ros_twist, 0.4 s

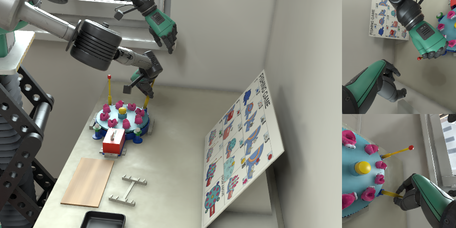R 423 167 858, 39 31 -86, -60 80 2, 1, tips 15 35 124, 16 57 125, 6 45 63, -10 43 56, -22 42 51. L 481 259 996, 27 38 -89, -60 79 15, 25, tips 15 -19 124, 15 -74 126, 6 -44 74, -10 -40 66, -22 -39 60. Base. Camera 341 -1136 1549, 11 85 -51, 99 -9 5

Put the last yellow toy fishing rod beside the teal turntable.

right_twist: {linear: {x: -0.033, y: -0.024, z: -0.008}, angular: {x: 0.39, y: -0.51, z: 0.00}}
right_gripper: {position: 0.000}
right_thumb: {thumb_x: 0.000, thumb_y: 0.000, thumb_z: 0.000}
right_index: {index_x: 0.000, index_y: 0.000, index_z: 0.000}
right_middle: {middle_x: 0.000, middle_y: 0.000, middle_z: 0.000}
right_ring: {ring_x: 0.000, ring_y: 0.000, ring_z: 0.000}
right_little: {little_x: 0.000, little_y: 0.000, little_z: 0.000}
left_twist: {linear: {x: 0.000, y: 0.000, z: 0.000}, angular: {x: 0.00, y: 0.00, z: 0.00}}
left_gripper: {position: 0.025}
left_thumb: {thumb_x: 0.000, thumb_y: 0.000, thumb_z: 0.000}
left_index: {index_x: 0.000, index_y: 0.000, index_z: 0.000}
left_middle: {middle_x: 0.000, middle_y: 0.000, middle_z: 0.000}
left_ring: {ring_x: 0.000, ring_y: 0.000, ring_z: 0.000}
left_little: {little_x: 0.000, little_y: 0.000, little_z: 0.000}
cmd_vel: {linear: {x: 0.000, y: 0.000}, angular: {z: 0.000}}
